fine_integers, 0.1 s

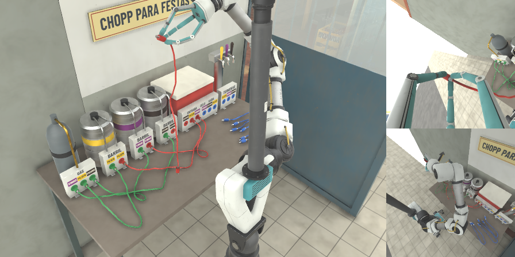R 421 23 1557, 16 91 -38, -6 -37 -93, 13, tips 0 -18 198, 6 3 199, -13 7 198. Base. Camera -387 685 1973, 56 -56 -61, -70 -71 1
42080,2273,155668,-19506,1629,-1131,1305,0,-1779,19831,551,311,19862,-1267,739,19825,0,0,0

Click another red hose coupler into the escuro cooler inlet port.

42090,2273,155682,-19505,1634,-1140,0,-100,-1753,19811,-679,219,19443,213,152,19243,-4,-7,-1
